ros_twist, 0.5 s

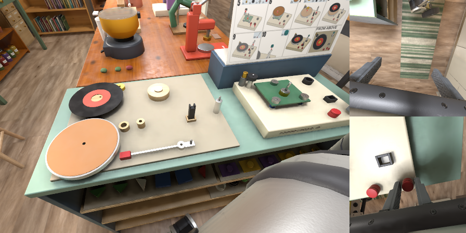R 104 -680 59, 0 0 -100, -36 -93 0, 30. L 290 350 211, 0 0 -100, -87 50 0, 110. Base. Head -32 48. Camera 107 -42 391, 57 -35 -74, -53 -85 0

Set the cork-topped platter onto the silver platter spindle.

right_twist: {linear: {x: 0.049, y: 0.106, z: 0.075}, angular: {x: -0.02, y: -0.04, z: 0.24}}
right_gripper: {position: 0.070}
left_twist: {linear: {x: 0.000, y: 0.000, z: 0.000}, angular: {x: 0.00, y: 0.00, z: 0.00}}
left_gripper: {position: 0.110}
cmd_vel: {linear: {x: 0.000, y: 0.000}, angular: {z: 0.000}}
head: {pan: 0.00, tilt: 0.00}
